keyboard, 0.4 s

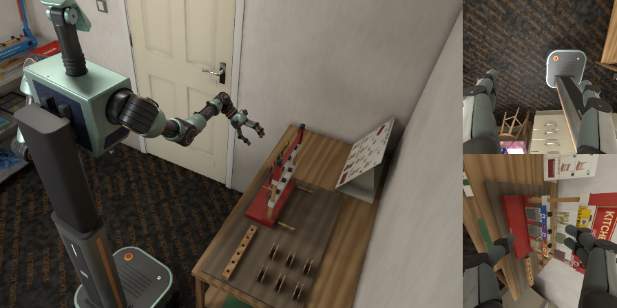R 162 1057 1315, 70 61 -37, 53 -80 -28, 80, tips 0 -49 146, 12 48 147, -12 48 146. L -576 1144 1330, -4 100 2, 81 4 -59, 126, tips 0 75 145, 12 -74 147, -12 -74 147. Base. Camera 1329, 3 66 75, 100 -5 0

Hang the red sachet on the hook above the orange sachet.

esc
